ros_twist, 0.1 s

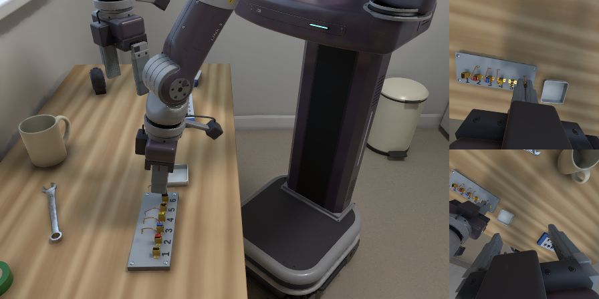R 513 -119 936, 0 0 -100, 0 -100 0, 94. L 561 13 775, 12 -12 -99, -71 -71 0, 5. Camera 852 468 1245, -58 -56 -59, -69 72 0

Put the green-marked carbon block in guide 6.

right_twist: {linear: {x: 0.000, y: 0.000, z: 0.000}, angular: {x: 0.00, y: 0.00, z: 0.00}}
right_gripper: {position: 0.094}
left_twist: {linear: {x: -0.006, y: -0.001, z: -0.016}, angular: {x: 0.00, y: 0.00, z: 0.00}}
left_gripper: {position: 0.004}
